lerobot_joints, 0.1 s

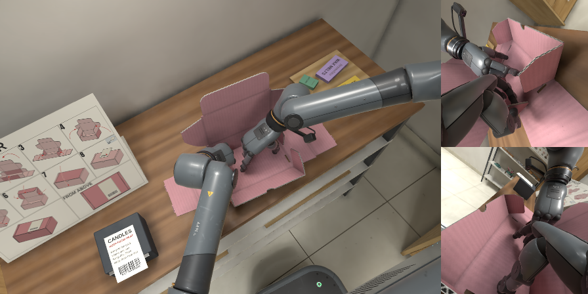R joints 58 42 -86 89 95 -34 -42, 513 -19 16, 0 0 -100, 3 100 0, 65, tips 17 -9 122, 29 101 125, 6 44 75, -13 40 67. L joints 11 27 -35 102 34 -56 -58, 547 105 35, 47 17 -87, -9 99 14, 0, tips 17 -34 107, 24 -50 109, 6 -45 63, -14 -42 56. Torso joints 762. Base. Camera 158 201 858, 46 -15 -88, -43 -90 -7
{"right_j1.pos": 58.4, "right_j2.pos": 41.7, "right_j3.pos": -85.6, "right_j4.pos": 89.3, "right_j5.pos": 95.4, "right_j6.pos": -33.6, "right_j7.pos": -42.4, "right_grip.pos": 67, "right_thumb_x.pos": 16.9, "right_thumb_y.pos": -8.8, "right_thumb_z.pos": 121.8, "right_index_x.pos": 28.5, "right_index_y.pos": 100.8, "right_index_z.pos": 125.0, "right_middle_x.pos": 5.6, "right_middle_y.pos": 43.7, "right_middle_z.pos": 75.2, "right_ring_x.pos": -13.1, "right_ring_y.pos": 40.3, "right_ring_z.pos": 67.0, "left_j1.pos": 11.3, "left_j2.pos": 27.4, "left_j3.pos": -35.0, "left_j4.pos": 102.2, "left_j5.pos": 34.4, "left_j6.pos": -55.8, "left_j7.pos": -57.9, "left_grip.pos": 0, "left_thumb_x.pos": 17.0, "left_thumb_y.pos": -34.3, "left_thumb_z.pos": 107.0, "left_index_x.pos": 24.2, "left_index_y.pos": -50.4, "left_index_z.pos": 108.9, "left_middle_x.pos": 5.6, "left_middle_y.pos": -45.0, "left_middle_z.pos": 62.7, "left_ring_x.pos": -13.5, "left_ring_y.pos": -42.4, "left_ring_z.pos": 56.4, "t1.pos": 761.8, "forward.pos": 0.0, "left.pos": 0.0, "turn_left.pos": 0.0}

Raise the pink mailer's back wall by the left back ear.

{"right_j1.pos": 60.6, "right_j2.pos": 43.3, "right_j3.pos": -87.0, "right_j4.pos": 92.1, "right_j5.pos": 92.9, "right_j6.pos": -34.4, "right_j7.pos": -37.9, "right_grip.pos": 62, "right_thumb_x.pos": 16.9, "right_thumb_y.pos": -9.8, "right_thumb_z.pos": 121.9, "right_index_x.pos": 27.8, "right_index_y.pos": 90.0, "right_index_z.pos": 127.2, "right_middle_x.pos": 5.6, "right_middle_y.pos": 43.5, "right_middle_z.pos": 74.5, "right_ring_x.pos": -12.9, "right_ring_y.pos": 39.6, "right_ring_z.pos": 67.1, "left_j1.pos": 11.0, "left_j2.pos": 27.2, "left_j3.pos": -35.5, "left_j4.pos": 101.4, "left_j5.pos": 34.0, "left_j6.pos": -55.4, "left_j7.pos": -58.0, "left_grip.pos": 0, "left_thumb_x.pos": 18.2, "left_thumb_y.pos": -41.0, "left_thumb_z.pos": 103.9, "left_index_x.pos": 23.3, "left_index_y.pos": -43.4, "left_index_z.pos": 104.3, "left_middle_x.pos": 5.6, "left_middle_y.pos": -44.3, "left_middle_z.pos": 64.0, "left_ring_x.pos": -13.3, "left_ring_y.pos": -41.6, "left_ring_z.pos": 56.8, "t1.pos": 762.1, "forward.pos": 0.0, "left.pos": 0.0, "turn_left.pos": 0.0}
